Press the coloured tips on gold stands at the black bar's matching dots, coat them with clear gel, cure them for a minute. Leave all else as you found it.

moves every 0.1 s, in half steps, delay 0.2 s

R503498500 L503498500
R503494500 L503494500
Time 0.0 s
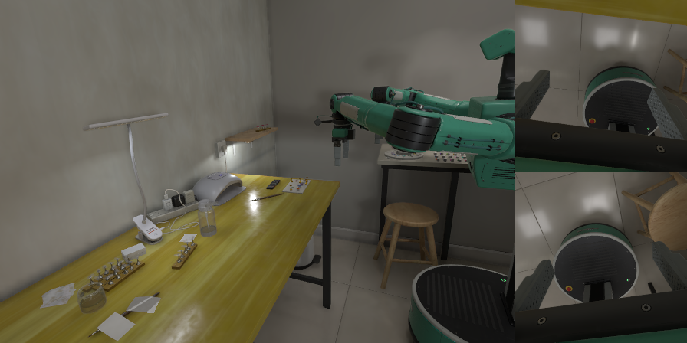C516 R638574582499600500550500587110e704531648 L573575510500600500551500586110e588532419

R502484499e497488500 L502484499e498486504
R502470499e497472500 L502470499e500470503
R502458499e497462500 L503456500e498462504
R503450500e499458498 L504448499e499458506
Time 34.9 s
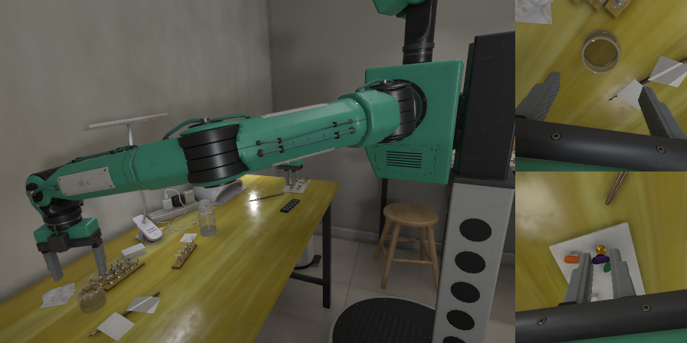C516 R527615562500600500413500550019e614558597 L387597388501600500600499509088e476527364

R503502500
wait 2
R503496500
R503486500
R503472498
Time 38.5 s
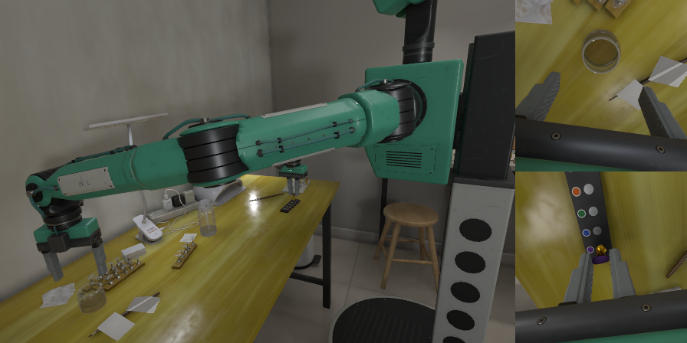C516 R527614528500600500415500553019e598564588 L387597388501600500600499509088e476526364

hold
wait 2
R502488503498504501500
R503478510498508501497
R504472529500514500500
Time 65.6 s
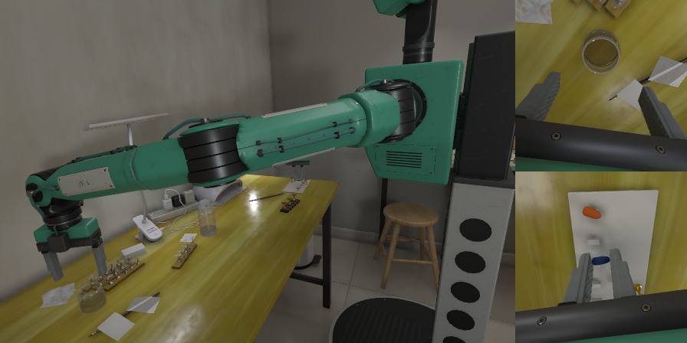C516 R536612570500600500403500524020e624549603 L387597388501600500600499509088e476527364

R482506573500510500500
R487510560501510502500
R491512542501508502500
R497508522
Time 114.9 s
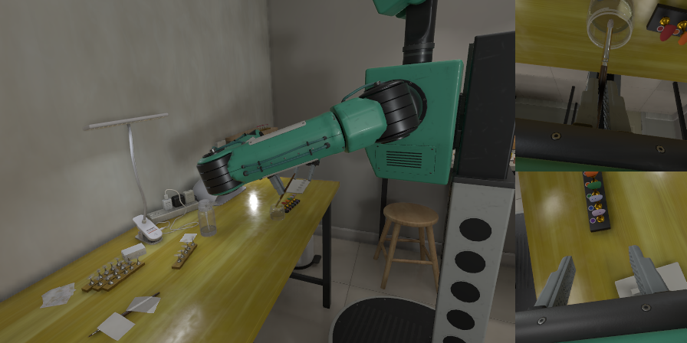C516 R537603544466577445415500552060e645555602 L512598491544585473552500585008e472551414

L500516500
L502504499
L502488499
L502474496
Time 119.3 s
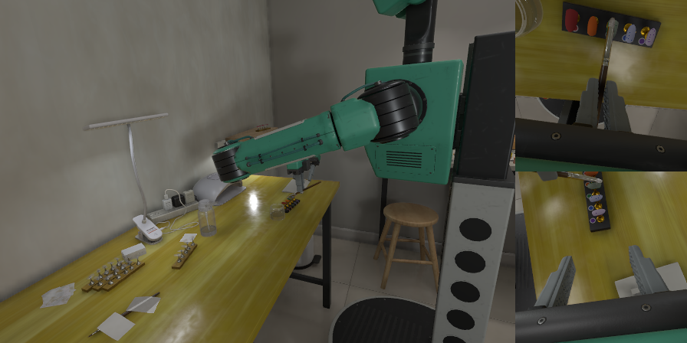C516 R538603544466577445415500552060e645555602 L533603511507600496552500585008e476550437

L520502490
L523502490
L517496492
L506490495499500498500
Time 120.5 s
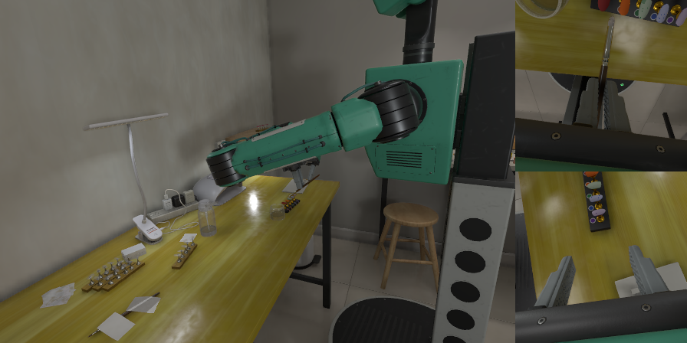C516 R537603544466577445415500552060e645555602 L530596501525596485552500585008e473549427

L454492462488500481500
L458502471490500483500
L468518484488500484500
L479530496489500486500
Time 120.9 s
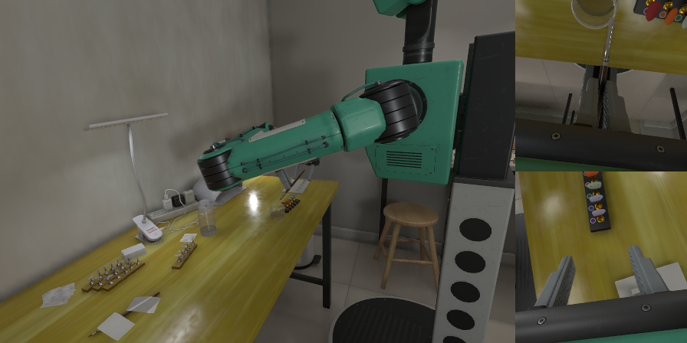C516 R537603544466577445415500552060e645555602 L517592491541588475552500585008e471548414

L488536501493500490500
L492536503496500495500
L497530502
L497522500
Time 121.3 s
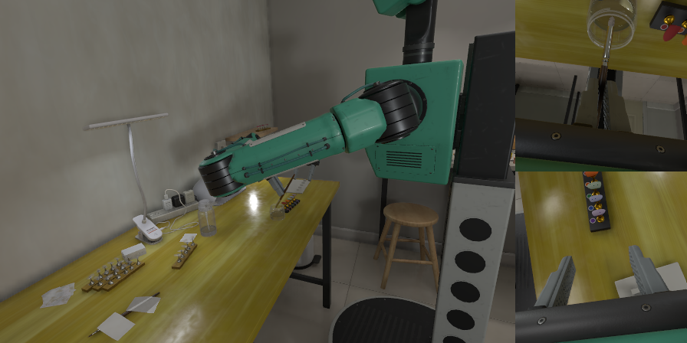C516 R537603544466577445415500552060e645555602 L513599490550581469552500585008e472552415

L499512498
L502504499
L503490498
L503476498
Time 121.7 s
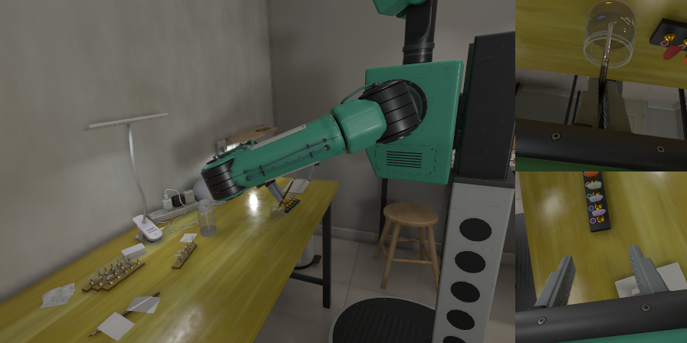C516 R537603544466577445415500552060e645555602 L512603491550581469552500585008e473554415

L506462495502500503500
L511456494505500506500
L516458495508500511500
L524468499510500517500
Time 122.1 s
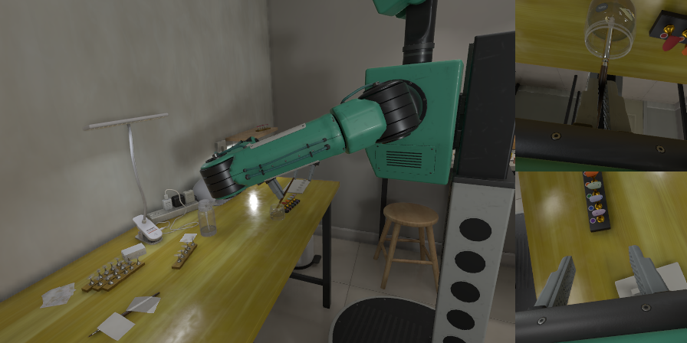C516 R537603544466577445415500552060e645555602 L513599491549582470552500585008e472552415

L532482509515500524500
L538498521518500527500
L540514527518500527500
L540524530519500528500e504496539
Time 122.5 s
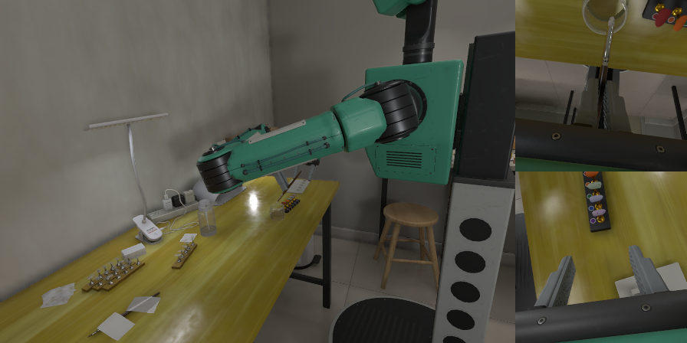C516 R537603544466577445415500552060e645555602 L519592492535591479552500585008e471548416

L533528528516500525500e505498536
L524524519512500519500e507508530
L514514509507500510500
hold
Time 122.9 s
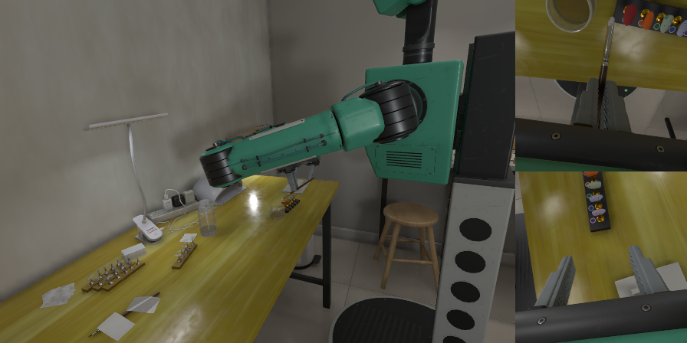C516 R538603544466577445415500552060e645555602 L526597498518598489552500585008e472547422

hold
hold
L503500508
L506502521
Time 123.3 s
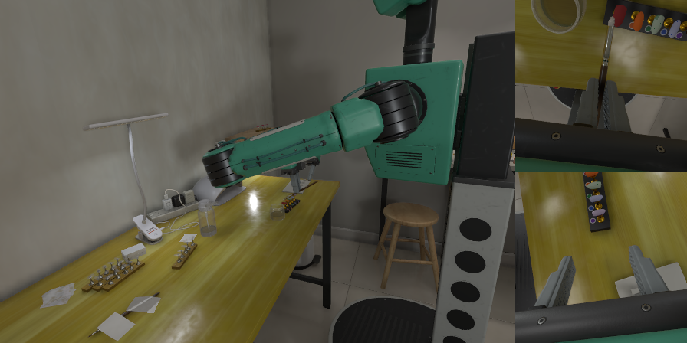C516 R537603544466577445415500552060e645555602 L528599499514599492552500585008e472548424

L507504530498500501500
L508506531
L506508525
L505510516
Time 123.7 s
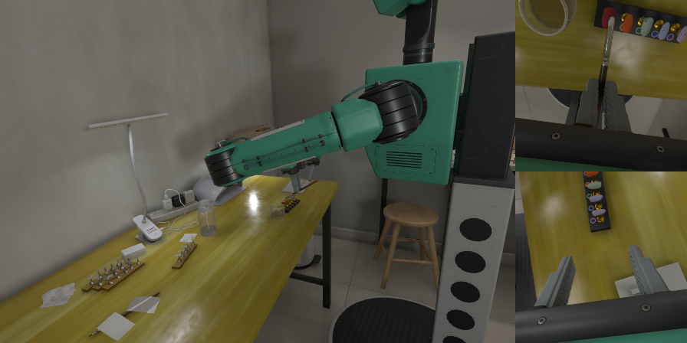C516 R537603544466577445415500552060e645555602 L529600503514599491552500585008e473549428

L503510508
L503508500
L508504497
L514500495
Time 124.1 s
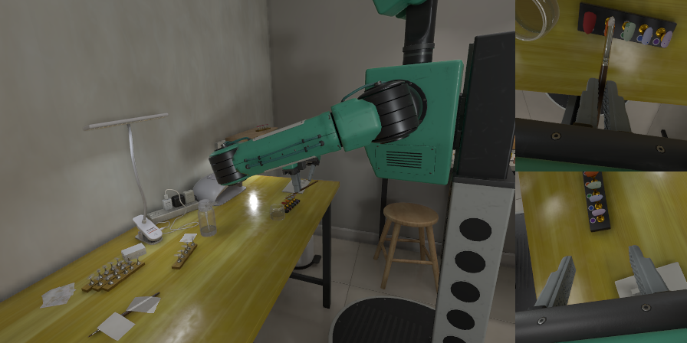C516 R538603544466577445415500552060e645555602 L530602508513599491552501585008e475551432

L516498491
L516500488
L518502487
L516502488
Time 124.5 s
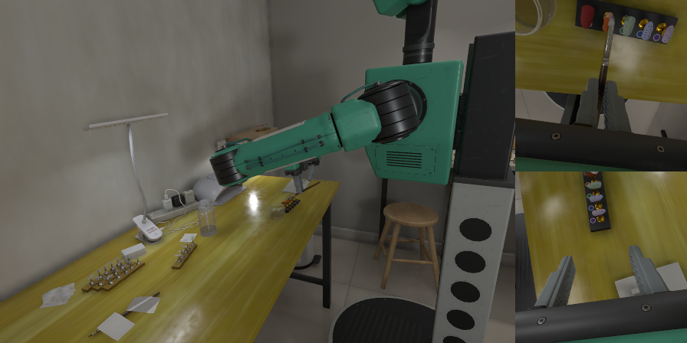C516 R538603544466577445415500552060e645555602 L532603507513599492552500585008e475551433

L510496490
L502492493
L480494503
L464498512
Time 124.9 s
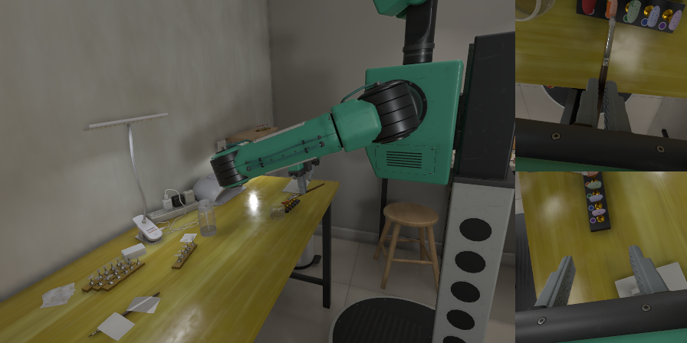C516 R538603544466577445415500552060e645555602 L535603505513599491552500585008e476552433

L474502509
L493504500
L504504492
L509500488
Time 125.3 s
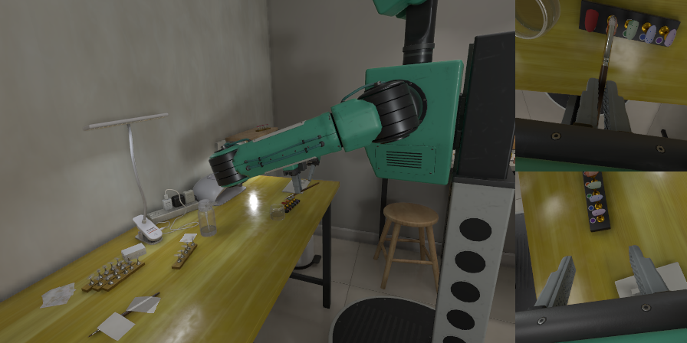C516 R537603544466577445415500552060e645555602 L530603507513599491552500585008e475551431

L513500488
L516500488
L517502490
L517502490
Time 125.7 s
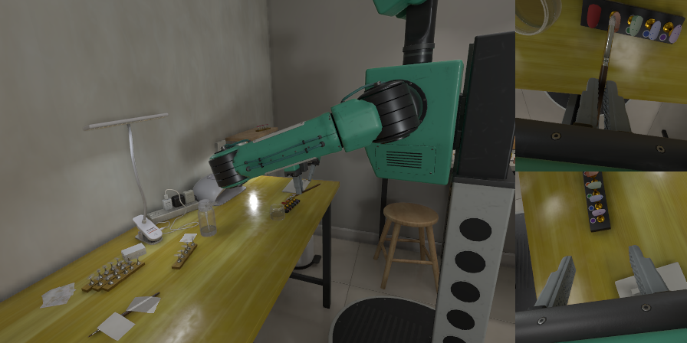C516 R538603544466577445415500552060e645555602 L531603505513599491552500585008e475552431

L515496494
L508490497500500497500
L498482497497500492500
L488476491491500484500e493486490
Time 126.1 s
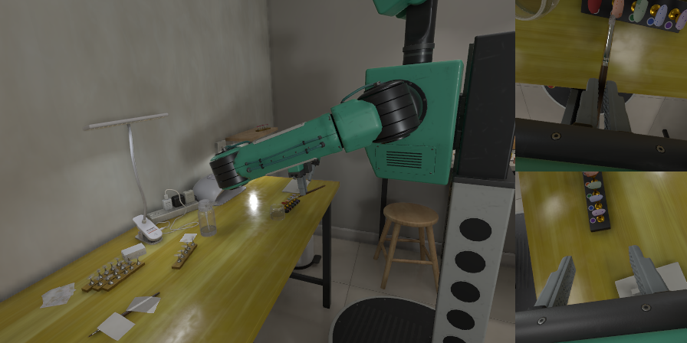C516 R538603544466577445415500552060e645555602 L535603504513599491552500585008e475553431

L472468476486500478500
L457462462484500475500
L449464456484500472500
L444470452484500472500
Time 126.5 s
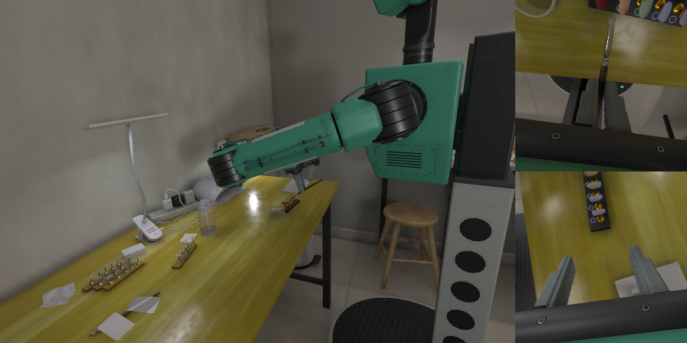C516 R538603544466577445415500552060e645555602 L531597501526595484552500585008e473550425

L446482458484500475500
L452494466485500476500
L463512480487500480500
L472526493488500484500
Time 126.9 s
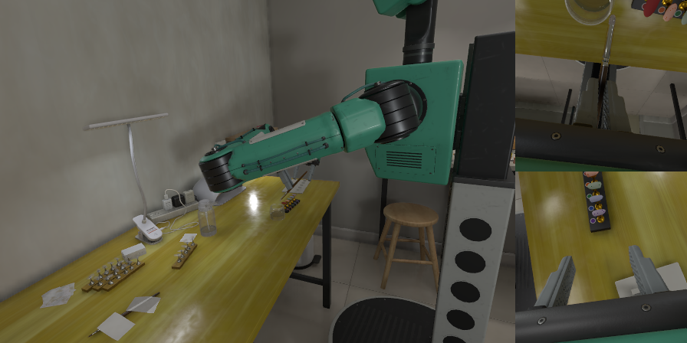C516 R537603544466577445415500552060e645555602 L518592492545585473552500585008e471549415

L483536500490502487500
L491540502494500492500
L496532501498500497500
L499524498
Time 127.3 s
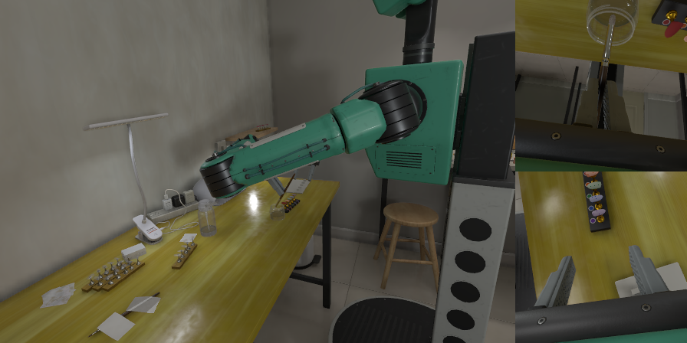C516 R537603544466577445415500552060e645555602 L513599491555576466552500585008e473554416

L500516497
hold
L502488499
L503474498501500502500
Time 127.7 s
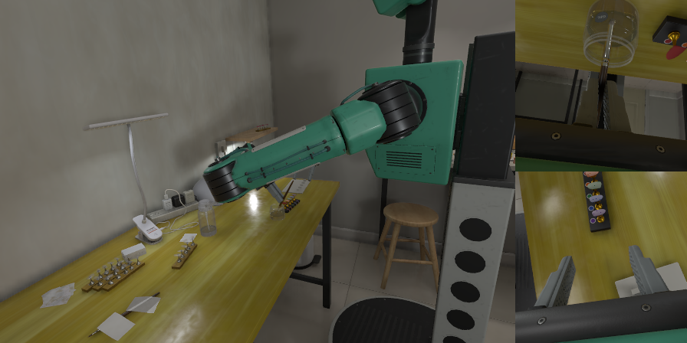C516 R537603544466577445415500552060e645555602 L512604491555576466552500585008e474556416

L505462496502500503500e493480498
L511456494505500506500e486460495
L515458494508500514500e484448495
L521466494512500519500e487456492
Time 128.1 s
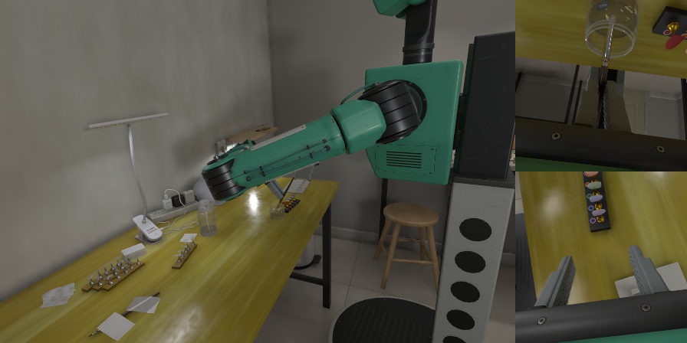C516 R537603544466577445415500552060e645555602 L513599490554577466552500585008e473553416

L526482501514500522500
L529498508516500525500
L531508514519500528500
L529512516519500528500
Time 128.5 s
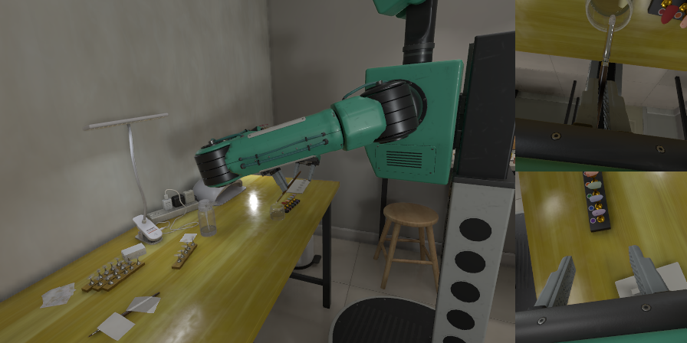C516 R538603544466577445415500552060e645555602 L517592490543586473552500585008e470544414

L524510512515500524500
L517506510512500519500
L509504506507500510500
hold
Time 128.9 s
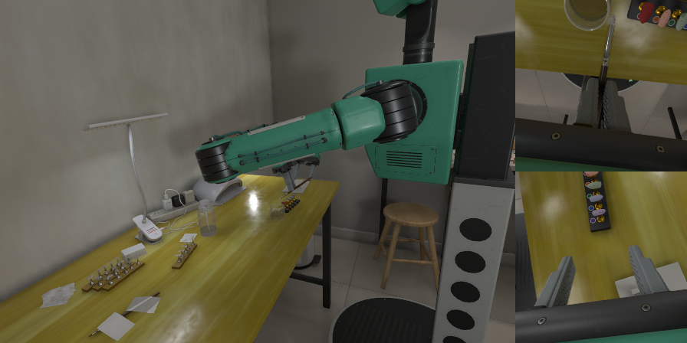C516 R538603544466577445415500552060e645555602 L524595493523596486552500585008e470543418

hold
L500498497
L502498499
L504504509
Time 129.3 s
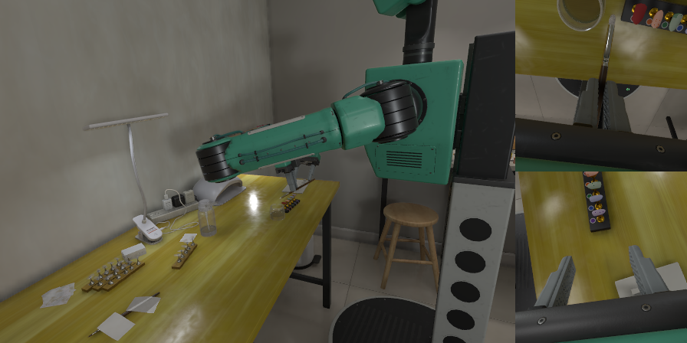C516 R537603544466577445415500552060e645555602 L524595494520597488552500585008e470543418

L506512521
L508520531500500503500
L510522533
L509522528
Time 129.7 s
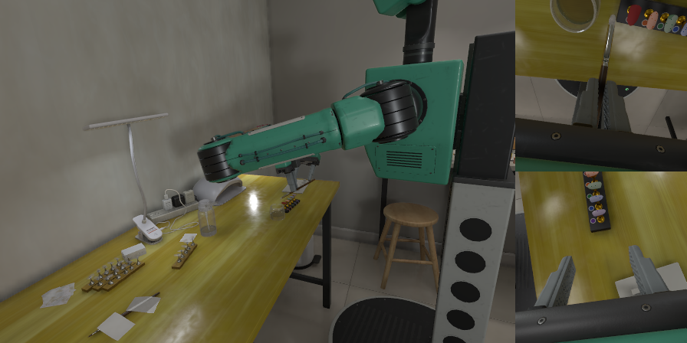C516 R537603544466577445415500552060e645555602 L525597497521597488552500585008e471544421

L504518519
L503512508
L504508499
L508504494
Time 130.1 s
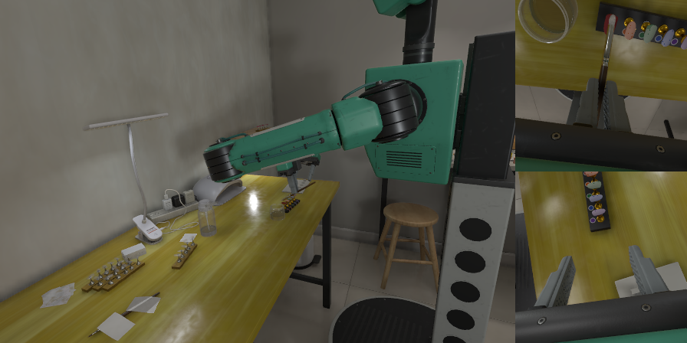C516 R537603544466577445415500552060e645555602 L526602504519597487552501585008e473547428

L513500490
L516498488
L516500485
L517502482
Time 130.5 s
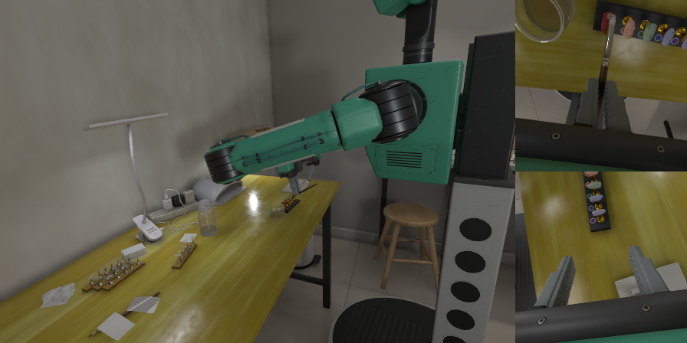C516 R537603544466577445415500552060e645555602 L528603503519597488552501585008e473547428

L517502480
L511498484
L501492494
L477492510e497490500
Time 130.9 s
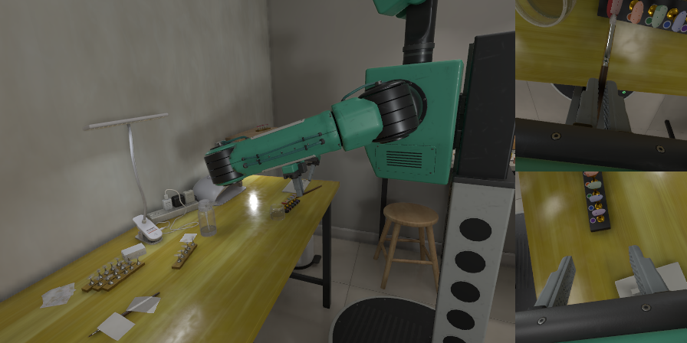C516 R538603544466577445415500552060e645555602 L532603499519597488552501585008e473549426

L460498520e497486502
L471504514
L491504502
L505502494
